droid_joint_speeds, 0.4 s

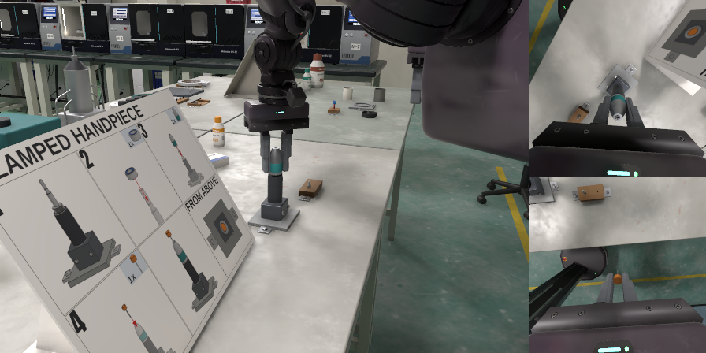R joints 134 56 -124 127 -80 21 122, 384 -237 217, -1 0 -100, 56 -83 0, 14. L joints 118 20 -129 109 -55 16 -27, 445 89 113, 0 0 -100, 36 93 0, 26. Torso joints 780. Base. Camera -209 601 395, 75 -56 -34, -60 -80 1

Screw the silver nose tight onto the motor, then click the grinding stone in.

[0.00, 0.00, 0.00, 0.00, 0.00, 0.00, 0.00, 1.00, -0.03, 0.01, 0.03, 0.00, -0.04, -0.02, -2.10, 1.00, 0.001, 0.000, 0.000, 0.000]
